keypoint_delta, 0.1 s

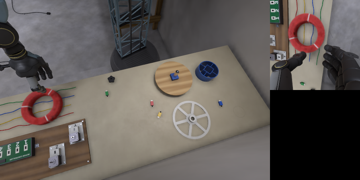R -444 595 260, -7 97 -21, -30 18 94, 56, tips 0 -41 176, 30 38 178, 0 38 178, -30 38 178. Base. Camera 726, 2 94 35, 100 -2 0

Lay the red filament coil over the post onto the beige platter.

R459504495496499502511500497t500500500i500500500m500500500r500500500 B500500500
